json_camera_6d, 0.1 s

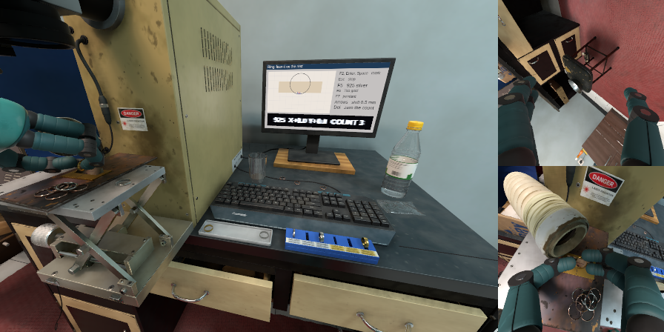R -243 -7 283, 18 27 95, 96 -27 -11, 10, tips 0 -16 130, 12 9 129, -12 14 131. L -258 518 -91, -40 24 88, -26 89 -37, 126, tips 0 75 145, 12 -74 147, -12 -74 147. Base. Head -34 23. Camera 1055, 0 -92 -39
{"right": {"position": [-0.243, -0.007, 0.283], "rotation": [-0.226, -0.925, 0.304, 0.958, -0.268, -0.105], "gripper": 0.010, "thumb": [0.000, -0.016, 0.130], "index": [0.012, 0.009, 0.129], "middle": [-0.012, 0.014, 0.131]}, "left": {"position": [-0.258, 0.518, -0.091], "rotation": [0.877, 0.380, 0.294, -0.265, 0.892, -0.365], "gripper": 0.126, "thumb": [0.000, 0.075, 0.145], "index": [0.012, -0.074, 0.147], "middle": [-0.012, -0.074, 0.147]}, "base": [0.000, 0.000, 0.000], "head": [-0.601, 0.400]}

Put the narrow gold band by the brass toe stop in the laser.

{"right": {"position": [-0.242, -0.007, 0.283], "rotation": [-0.226, -0.926, 0.304, 0.958, -0.268, -0.106], "gripper": 0.000, "thumb": [0.000, -0.012, 0.128], "index": [0.012, 0.009, 0.129], "middle": [-0.012, 0.008, 0.129]}, "left": {"position": [-0.258, 0.518, -0.091], "rotation": [0.877, 0.380, 0.294, -0.265, 0.892, -0.365], "gripper": 0.126, "thumb": [0.000, 0.075, 0.145], "index": [0.012, -0.074, 0.147], "middle": [-0.012, -0.074, 0.147]}, "base": [0.000, 0.000, 0.000], "head": [-0.601, 0.400]}
